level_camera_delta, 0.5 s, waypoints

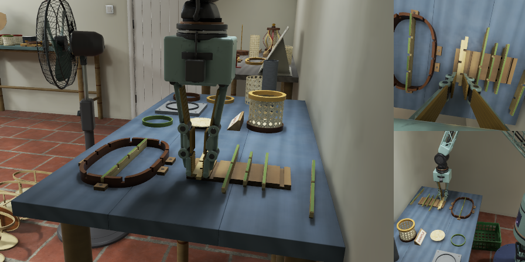R 8 272 658, 0 100 0, 98 0 -20, 19. Camera 310, 1 30 95, 100 -2 0

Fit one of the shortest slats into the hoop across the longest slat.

R462430546499522500481
